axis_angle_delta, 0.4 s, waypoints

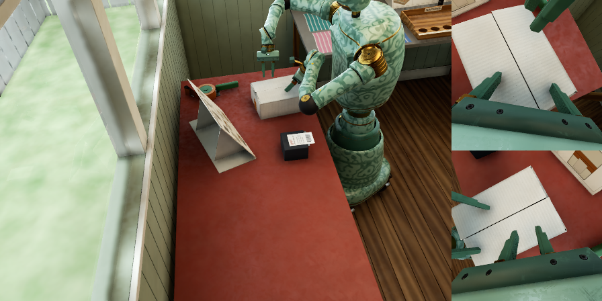R 477 -93 159, 9 43 -90, 99 -16 2, 35. L 368 -38 123, 49 -31 -81, -54 -84 0, 100. Base. Camera 720 1659 1353, 2 -72 -70, -99 8 -11

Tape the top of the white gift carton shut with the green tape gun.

right position: 3.2 -2.1 1.7; rotation: 0.08 -0.07 -0.99 15.2; gripper: 4.2
left position: 0.0 0.0 -0.4; rotation: 0.41 0.86 -0.31 0.5
base: 0.0 0.0 0.0
